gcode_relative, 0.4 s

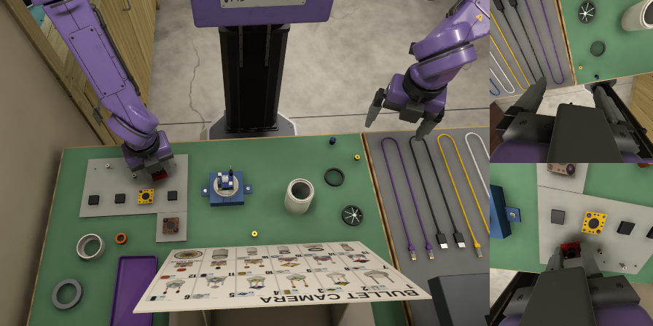R 444 -272 35, 0 0 -100, 33 -94 0, 35. L 441 252 174, 0 0 -100, -39 -92 0, 94. Base. Camera 833 -86 796, -46 3 -89, 6 100 0

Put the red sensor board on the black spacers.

T1 G91 G1 X21.0 Y73.3 Z52.2 A0.0 B-0.1 C-8.6 S32.4
